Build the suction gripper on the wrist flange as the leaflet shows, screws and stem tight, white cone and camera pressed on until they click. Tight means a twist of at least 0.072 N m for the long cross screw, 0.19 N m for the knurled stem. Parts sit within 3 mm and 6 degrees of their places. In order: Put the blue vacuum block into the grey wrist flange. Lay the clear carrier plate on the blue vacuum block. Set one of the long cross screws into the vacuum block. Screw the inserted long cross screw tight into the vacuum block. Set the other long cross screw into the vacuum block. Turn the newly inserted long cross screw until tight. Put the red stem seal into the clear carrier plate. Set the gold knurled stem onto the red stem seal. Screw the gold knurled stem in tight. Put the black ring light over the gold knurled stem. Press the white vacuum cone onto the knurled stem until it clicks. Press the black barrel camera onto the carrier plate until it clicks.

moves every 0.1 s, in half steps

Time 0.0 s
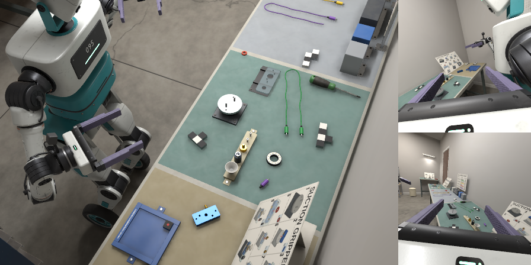C554 R438727424584507555555500416128e353788408 L432735555515507401401507486128e373787616

hold
B505500495
B518500482
R502502498 B534499466
L507502495 B545498455
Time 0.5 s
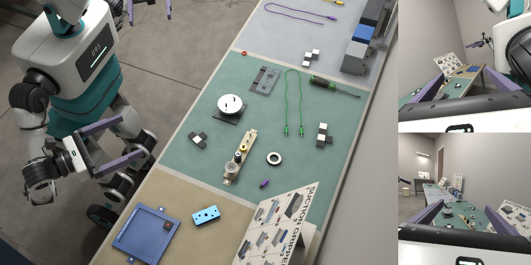C554 R441727415587507548548500412128e354788406 L444735546508507401401507493128e385787612

B548498453
R498500498 B542499459
B528499472
R497498504 B511499488
R497498506 L493498505
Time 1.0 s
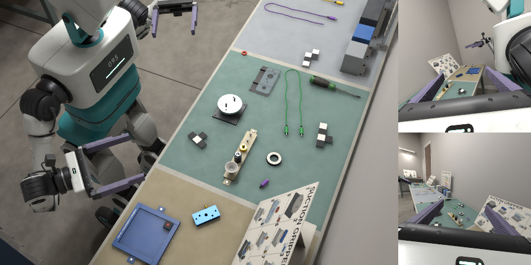C554 R444727400592507539539500408128e357788400 L462735530496507400400507504128e415787601

hold
hold
hold
hold
hold
R506510499500500502460
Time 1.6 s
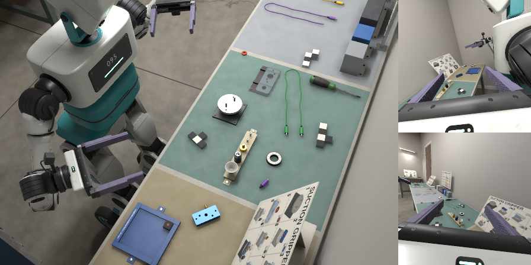C554 R444727401592507539539500408128e357788400 L461735531497507400400507504128e414787601

R513522494497500506460
R524540490496500509460
R533558488495502515500
R542574483492502519471
R548582482492502519500
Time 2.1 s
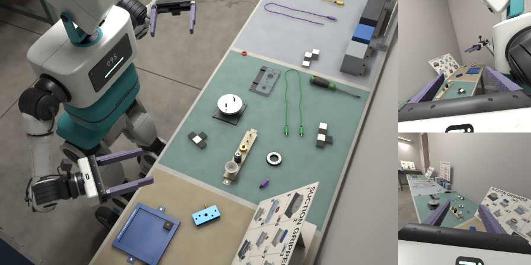C554 R451740398591519538538500408080e356788400 L461735531497507400400507504128e414787601

R550586481492502521500
R548586480492502521500e510494492
R549584478490502521500e516496491
R548584480492502523500e518494489
R548584480492504523500
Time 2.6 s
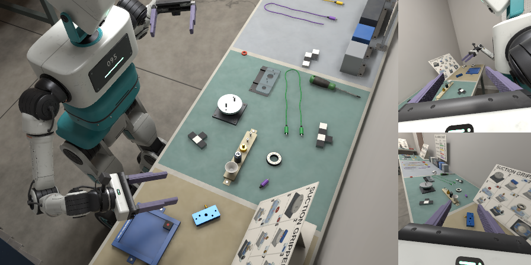C554 R466764393585540535538501407080e359786398 L461735531497507400400507504128e414787601

R548584480490504521500
R546582480490502521500
R544578480492502519500
R538568483493502517500e535498498
R533556488494502513500
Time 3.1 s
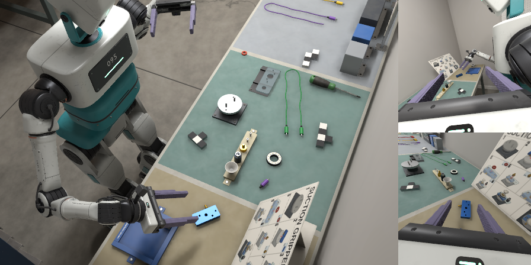C554 R478787388576557530536500407080e367784395 L461735531497507400400507504128e414787601

R524540492496502509500
R515526497
R509514498500502502500
R504508501
hold
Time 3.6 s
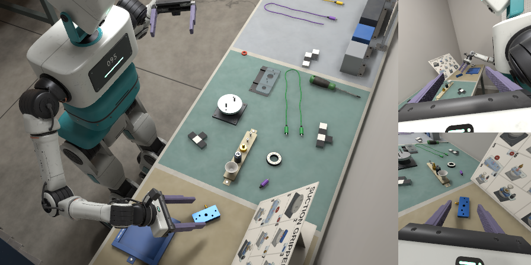C554 R482794387574562528535500406080e371784396 L461735531497507400400507504128e414787601

hold
hold
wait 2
R502504500500498500478
R504512501
R510520502498496500500
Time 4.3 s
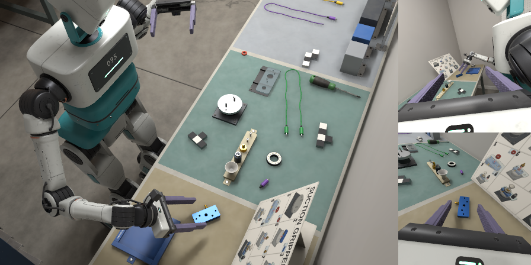C554 R483796387573562529536500407080e371785396 L461735531497507400400507504128e414787601

R511528504498494500500
R513530505500496500500
R513530505
R511526504
R508520503
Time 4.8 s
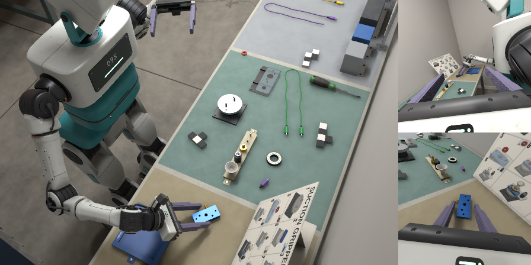C554 R486803388573562531539500408058e373786398 L461735531497507400400507504128e414787601

R506512503500500500500
R504506503
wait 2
R500500500500500500460
R500500500500500500460
R500500500500500500460
hold
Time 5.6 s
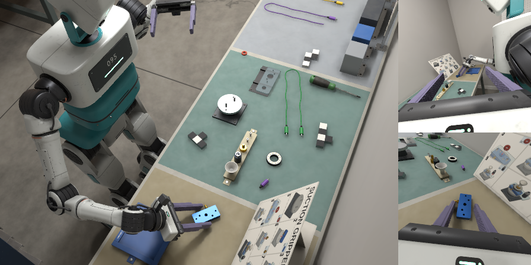C554 R487804389573562531539500408057e373786398 L461735531497507400400507504128e414787601

R500500500500500500460
R500500500500500500460
hold
R500494500
R500486500
R500470498
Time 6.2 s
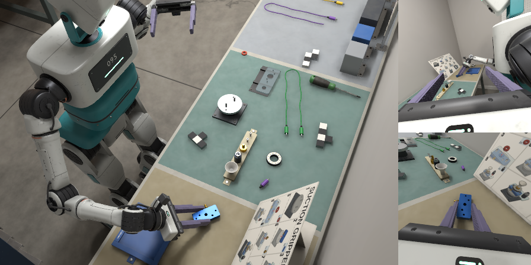C554 R487803389572562531539500408039e373786398 L461735531497507400400507504128e414787601

R500458500e510492492
R504448511500498500500e516490491
R510446524500494500500e522488490
R516450544500488500500
R525458566500484498500
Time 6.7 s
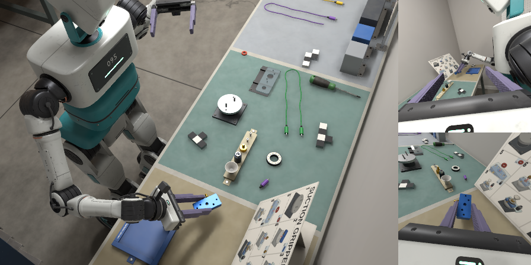C554 R489790394571562534543500410039e379783395 L461735531497507400400507504128e414787601

R531464583500482498500
R534470594500482500500
R535474596500480500500e556496518
R535480596502480498500e558498525
R537484598502480498500e556494525
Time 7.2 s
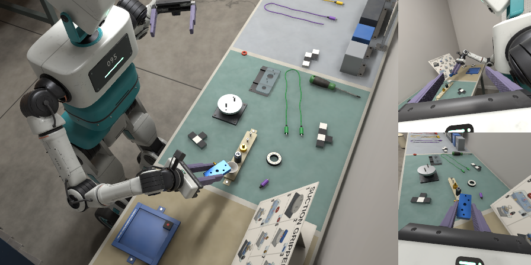C554 R498782420564562546559500419039e393781399 L461735531497507400400507504128e414787601

R535486598500480498500e556490527
R535488598500478500500e556490529
R535492598500478500500e557488533
R537494596500480500500e554488536
R537496596500482498500e554486538
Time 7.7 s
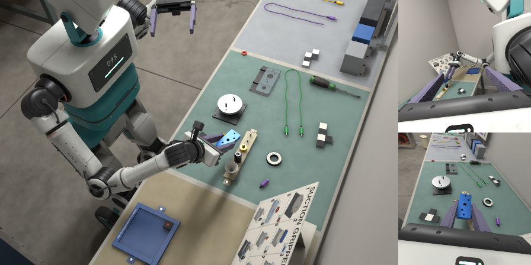C554 R508780447552562558574500433039e409778408 L461735531497507400400507504128e414787601

R535498598500480498500e551484542
R535498598500480498500
R534500594500482500500
R531504587500482500500
R527504574500484498500
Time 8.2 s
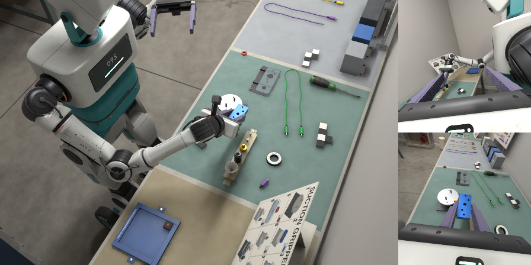C554 R517780474540562567586500449039e423771420 L461735531497507400400507504128e414787601

R522506559500488498500
R514508537500494500500
R507508520502496500500
R504506509
R502504502
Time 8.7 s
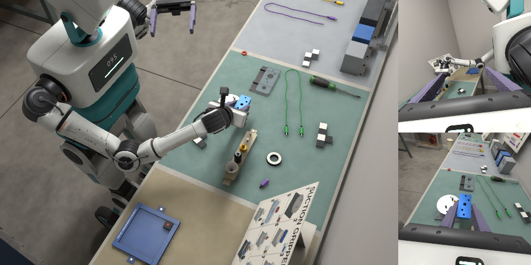C554 R521782484536561570589500455039e428768426 L461735531497507400400507504128e414787601

hold
hold
hold
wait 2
R495500507e499508508
R487500518
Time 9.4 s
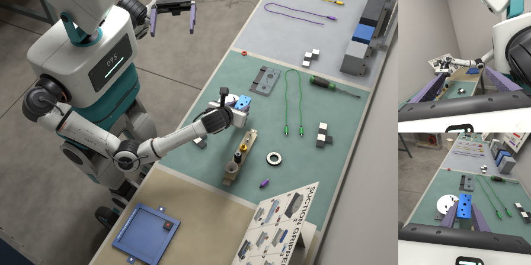C554 R520783485536561570589500455039e427769426 L461735531497507400400507504128e414787601

R476502532498500500500
R468502541
R466504543
R468504539
R479506527500500502500
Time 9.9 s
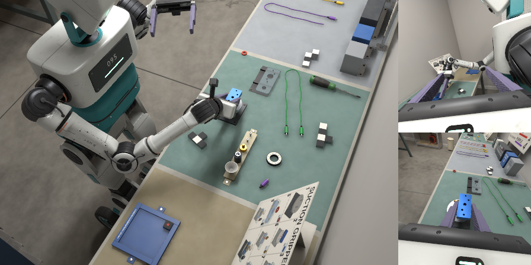C554 R512784495536562570589499454039e423775428 L461735531497507400400507504128e414787601

R487508514
R495510505
R498512502
R500512500
R500508500
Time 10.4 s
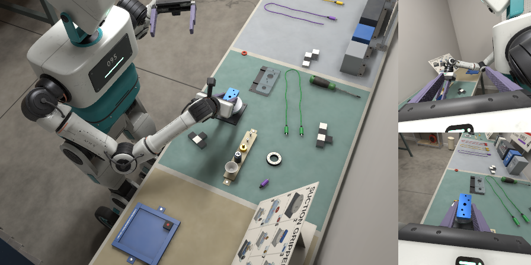C554 R511787497536563569589500454039e422777429 L461735531497507400400507504128e414787601

R500506500
hold
hold
hold
R500504498
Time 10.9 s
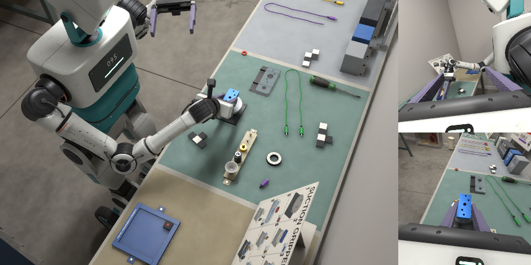C554 R511788497535563570589500455039e422777429 L461735531497507400400507504128e414787601

R500506498e495506507
R500512498
R500516498
R500516498
R500512498
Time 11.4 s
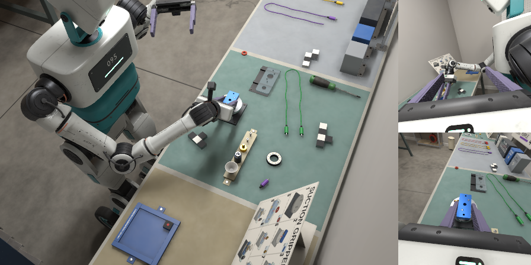C554 R511791497535562570589500455039e421779430 L461735531497507400400507504128e414787601

R500508498
R500504498
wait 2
R500502500500500500540 L500500500500500500460
R500502500500500500540 L500500500500500500460
R500500500500502500540 L500500500500500500460
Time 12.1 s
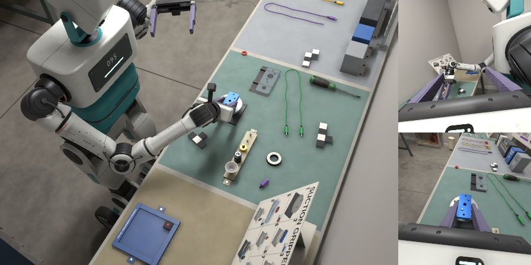C554 R511792497535562570589500455039e420779430 L461735531497507400400507504118e414787601

R500500498498502500540 L500500500500500500466
R500500500498500500526
hold
hold
hold
R500496500 L506504501
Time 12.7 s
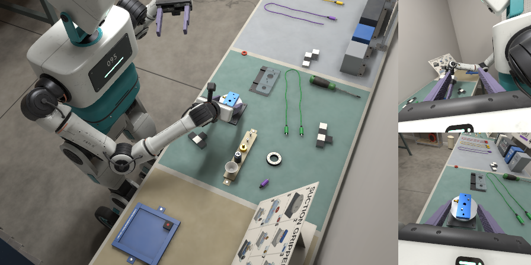C554 R511792497536563569589500454080e420779430 L461735531497507400400507504084e414787601

R500490500 L514510501504502499500
R500480500 L531520500509504498500
R500468502 L553534502513506498500
R496458497 L569546502519508497500
R494454487500502500500 L581554503523510496500
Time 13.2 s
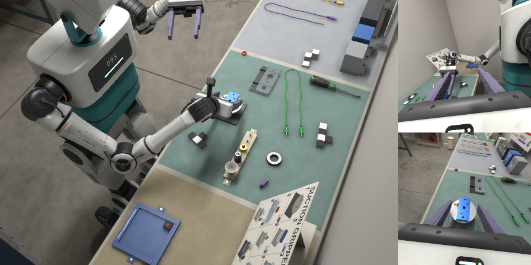C554 R510785497536563569589500454080e422777429 L472743531492516402401508510084e424783606

R489458470500508500500 L589558504523510496500
R480464452502512500500e484508475 L591558504523510496500e577450533
R472472434502516500500e474516467 L591558504525510495500
R466478421500518500500e463518459 L591560504525508495500
R461480414500520502500e457516456 L591560504523508494500
